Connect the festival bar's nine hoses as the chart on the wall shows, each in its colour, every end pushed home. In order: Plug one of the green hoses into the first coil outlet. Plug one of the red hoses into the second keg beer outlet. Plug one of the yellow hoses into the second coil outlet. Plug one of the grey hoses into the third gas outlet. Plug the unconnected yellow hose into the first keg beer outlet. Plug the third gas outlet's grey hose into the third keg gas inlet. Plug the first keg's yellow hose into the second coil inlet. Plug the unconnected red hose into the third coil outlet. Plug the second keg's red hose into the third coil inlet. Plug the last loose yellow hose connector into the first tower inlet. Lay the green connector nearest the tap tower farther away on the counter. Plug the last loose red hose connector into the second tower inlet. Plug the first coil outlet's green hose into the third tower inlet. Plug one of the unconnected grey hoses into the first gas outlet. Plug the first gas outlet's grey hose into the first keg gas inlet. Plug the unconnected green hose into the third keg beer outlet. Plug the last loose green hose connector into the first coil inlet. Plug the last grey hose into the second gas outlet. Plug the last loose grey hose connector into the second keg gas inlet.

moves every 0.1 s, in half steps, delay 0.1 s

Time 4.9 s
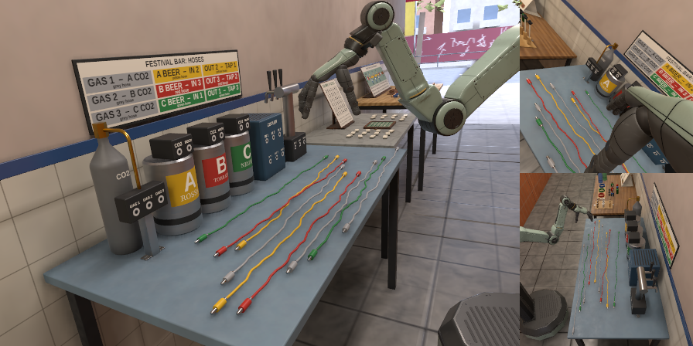C518 R545541497500600500402500519115t519487648i527625649m505626650r484626645e625553505

hold
Rm500498500
Ri497500500m500477498r500488501
Ri495500500m501448482r500451492
Ri493500499m502436455r502430465
Rm502454450r503440438
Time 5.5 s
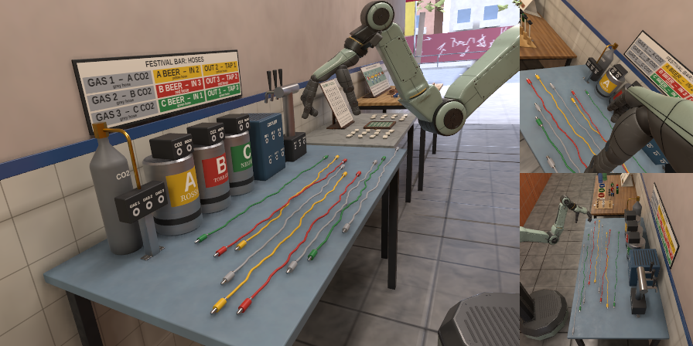C518 R545541497500600500402500519098t519487648i523624649m506585640r483592643e625553505

Rm502480464r504472445
Rm501495486
Rm500498492r500500491
Ri500501500m500500494
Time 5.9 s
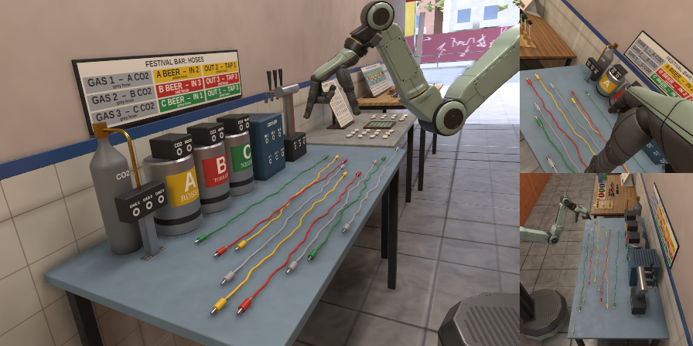C518 R545541497500600500402500519080t520487647i520621650m508553595r487548581e625553505

R503508500498500501500t500503501i500497500m500500496
R511522502498500504500t500507501i500494500
R522550504497502510500t500510501i500491500
R534580503494504512500t500511500i500490500
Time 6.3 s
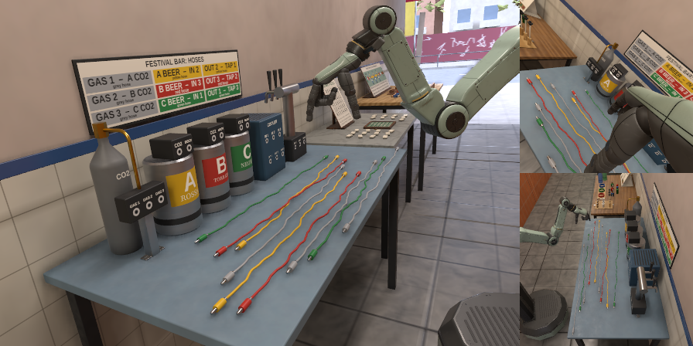C518 R546544498497600499402498519073t520492649i520616650m508553590r487548580e627555506

R547592504492504513500t500510500i500490500
R555586505492504513500t500510500i500489498
R566580507491504511500t500510500i500489492
R580572509487504507500t500510495i501490486
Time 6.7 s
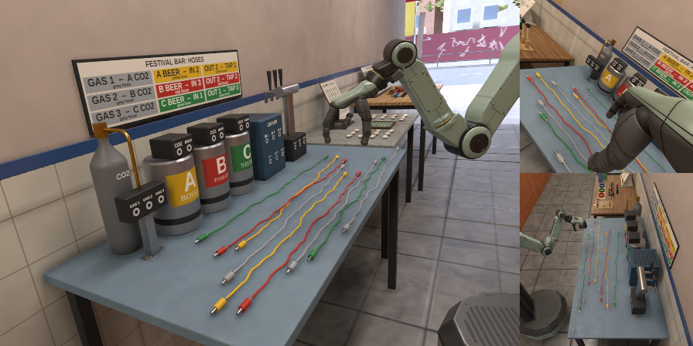C518 R557563498487599493403489522053t520505649i520601649m508553590r487548580e646573509

R591566511485506503500t501511488i502491483
R597570509485508496500t501510484i502492488
R596576510486508490500t501507487i501491495
R583574510490506490500t501506491i501490499
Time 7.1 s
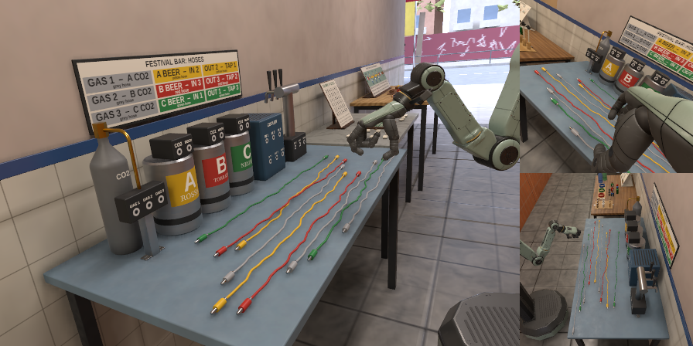C518 R577578500486598484405491528032t521520635i522588631m508553590r487548580e672586514

R566568507493504490500t501508495i501489500
R550554504t501510498i501495500
R537538503t500509499i500496500
R526522501t500506500i500498500
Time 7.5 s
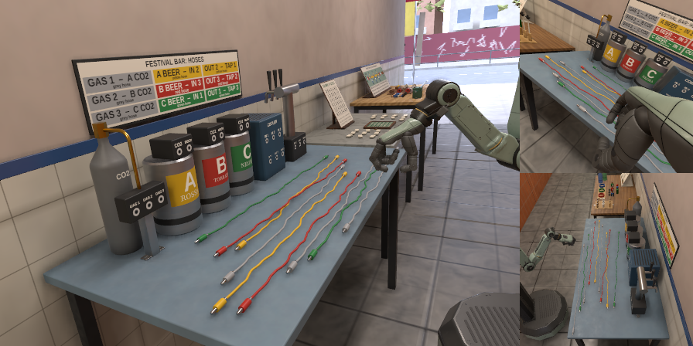C518 R591592501490597479405497531017t522529629i523578631m508553590r487548580e692590518

R516510501499502498500t500506500
R507504500t501501499i501495498m500500499r500500499
R502502499t500498500i500499500m500500499
Rt500499500m500500501
